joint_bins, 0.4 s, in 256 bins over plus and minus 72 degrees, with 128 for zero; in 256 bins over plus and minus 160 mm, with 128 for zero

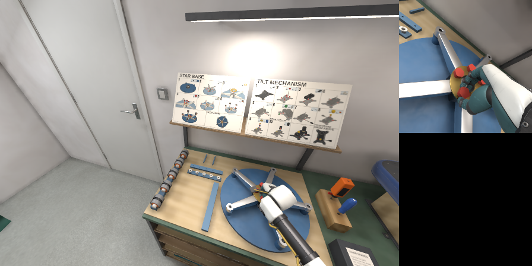R joints -11 33 103 7 -61 44, 392 -435 113, 1 1 -100, 86 -51 0, 19, tips 15 30 124, 24 64 125, 5 65 125, -10 43 56, -22 42 51. Torso joints 437. Base. Head -13 35. Camera 76 -25 817, 80 -18 -58, -22 -98 0

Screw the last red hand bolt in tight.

151 105 109 88 87 183 13 127 120 131 129 132 129 129 132 129 128 128 128 128 128 128 128 128 128 128 128 128
